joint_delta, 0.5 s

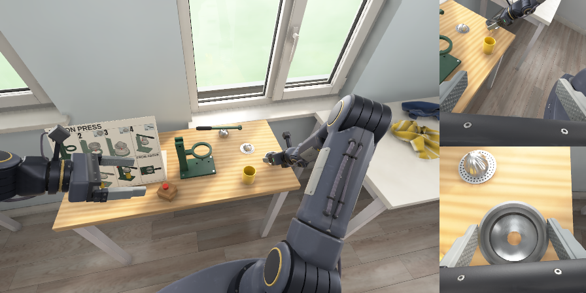R joints 37 43 -8 98 105 17 36, 514 -480 70, 62 -3 -78, -4 -100 0, 83. L joints -8 4 -6 115 45 65 88, 370 62 407, 5 -86 -51, -96 -18 22, 110. Torso joints 529. Base. Camera 47 -30 801, 63 -24 -74, -36 -93 0

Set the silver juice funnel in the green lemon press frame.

R386383481556193483805490
